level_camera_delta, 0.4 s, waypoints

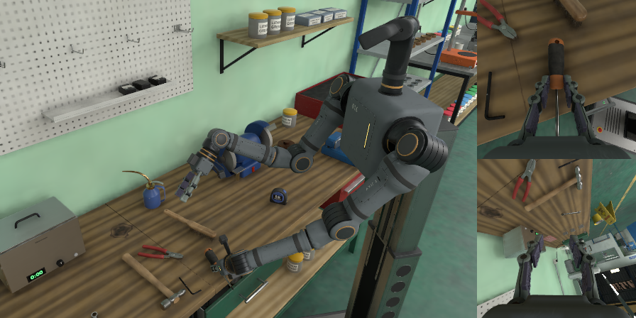R -172 781 1065, -52 70 -48, 40 -30 -87, 50. L -45 1049 997, -35 71 60, 86 0 50, 26. Camera 1931, 1 51 86, 100 -3 0

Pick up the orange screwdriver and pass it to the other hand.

R499495500501497504500 L503498499500500499475
